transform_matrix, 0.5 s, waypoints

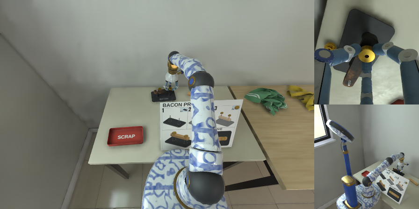R 683 41 944, 0 1 -100, -100 0 0, 22, tips 0 -19 146, 17 10 146, -17 10 146. Base. Head -1 52. Camera 16 150 1596, 62 -1 -79, -1 -100 0
matrix: 0.004 -1.000 0.002 0.683 -1.000 -0.004 0.011 0.041 -0.011 -0.002 -1.000 0.944; gripper: 0.022; thumb: 0.000 -0.019 0.146; index: 0.017 0.010 0.146; middle: -0.017 0.010 0.146
base: 0.000 0.000 0.000
head: -0.014 0.904

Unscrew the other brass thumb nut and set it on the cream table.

matrix: -0.475 -0.880 0.003 0.683 -0.880 0.475 0.009 0.041 -0.009 0.002 -1.000 0.945; gripper: 0.028; thumb: 0.000 -0.022 0.146; index: 0.019 0.011 0.146; middle: -0.020 0.012 0.146
head: -0.016 0.903
